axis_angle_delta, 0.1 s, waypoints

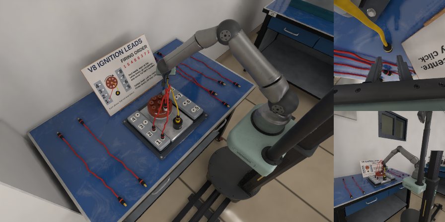R 669 90 854, 35 -44 -83, 74 67 -4, 29. Base. Camera 12 725 1768, 41 -39 -82, -69 -72 0

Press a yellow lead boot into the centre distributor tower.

position: 0.2 -0.7 -2.4; rotation: 0.57 -0.13 0.81 4.9
base: 0.0 0.0 0.0
